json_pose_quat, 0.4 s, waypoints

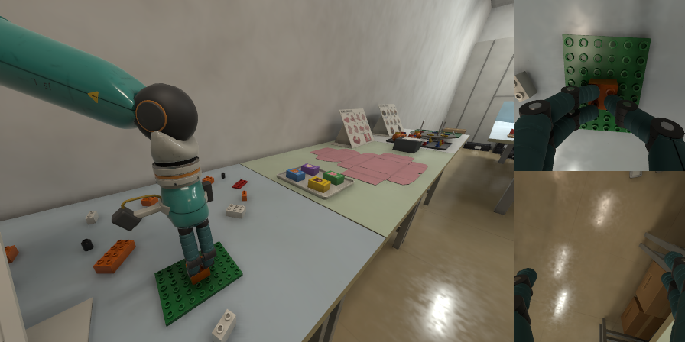R 350 -443 247, -1 0 -100, 14 99 0, 126, tips 0 -75 146, 12 74 147, -12 74 147. L 353 208 44, -3 -5 -100, 53 85 -6, 4, tips 0 14 146, 12 -8 145, -12 -8 145. Base. Head 22 22. Camera 192 34 295, 86 34 -38, 37 -93 0
{"right": {"position": [0.350, -0.443, 0.247], "rotation": [0.003, -0.068, -0.998, -0.001], "gripper": 0.126, "thumb": [0.000, -0.075, 0.146], "index": [0.012, 0.074, 0.147], "middle": [-0.012, 0.074, 0.147]}, "left": {"position": [0.353, 0.208, 0.044], "rotation": [0.008, -0.273, -0.961, 0.028], "gripper": 0.004, "thumb": [0.000, 0.014, 0.146], "index": [0.012, -0.008, 0.145], "middle": [-0.012, -0.008, 0.145]}, "base": [0.000, 0.000, 0.000], "head": [0.375, 0.392]}

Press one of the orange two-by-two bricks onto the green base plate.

{"right": {"position": [0.353, -0.442, 0.247]}, "left": {"position": [0.355, 0.211, 0.044], "rotation": [0.011, -0.273, -0.961, 0.030], "gripper": 0.006, "thumb": [0.000, 0.010, 0.145], "index": [0.012, -0.015, 0.149], "middle": [-0.012, -0.015, 0.149]}}
